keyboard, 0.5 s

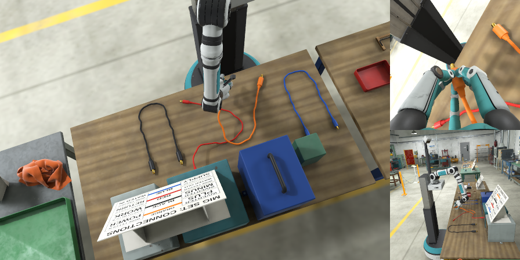R -6 1372 712, 18 66 72, -15 75 -65, 23, tips 0 -9 144, 11 -3 145, 15 17 145, -16 21 146, -13 -4 145. Base. Camera 1490, -9 94 33, 99 10 0

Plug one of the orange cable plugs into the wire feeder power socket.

> a16 r1 s58 i1 e26 l3 x15 index 1 -1 0 middle -1 1 0
